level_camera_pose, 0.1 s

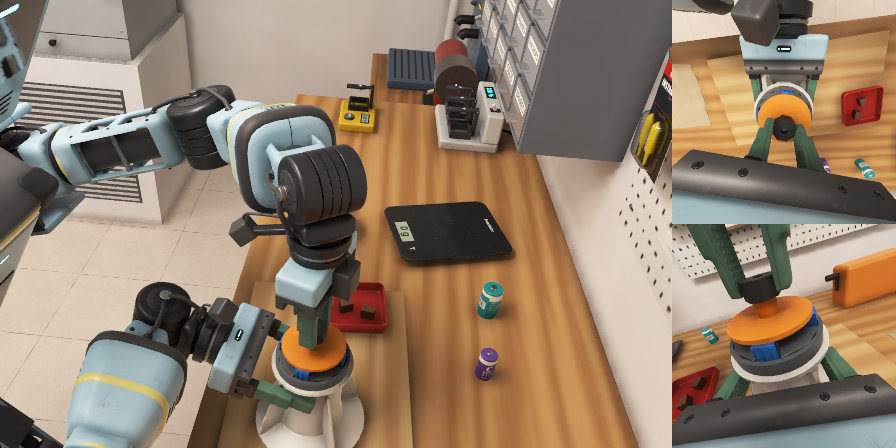R 3 628 490, 95 26 -19, -20 1 -98, 79. L 4 536 489, 0 100 1, 41 -1 91, 29. Base. Camera 729, 3 61 79, 100 -5 0
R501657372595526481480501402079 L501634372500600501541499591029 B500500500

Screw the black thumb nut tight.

R501657373595526481480501402070 L501634372499600501566500575040
